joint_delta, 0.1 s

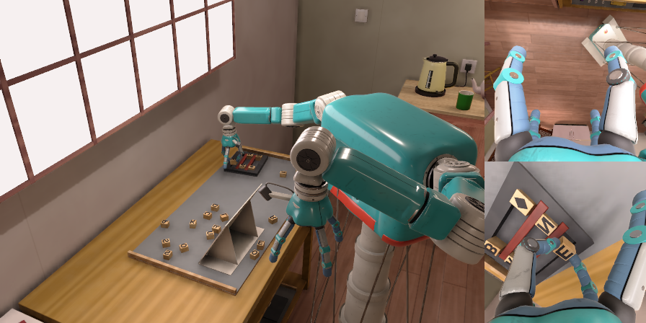R joints -9 61 21 62 61 -92 6, 210 -739 59, -7 7 -99, 73 -67 -10, 22, tips 0 -19 122, 96 0 108, 0 17 123, -98 0 106. L joints 94 68 -59 88 -74 112 -45, 464 318 462, 0 0 -100, 0 -100 0, 126, tips 0 73 123, 73 0 123, 0 -73 123, -73 0 123. Torso joints 530. Base. Camera 835 902 1043, -33 -81 -49, -92 39 -2

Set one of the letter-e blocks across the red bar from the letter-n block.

R507494492488495509494485t500506497i502500498m500492497r500500500 B500500500
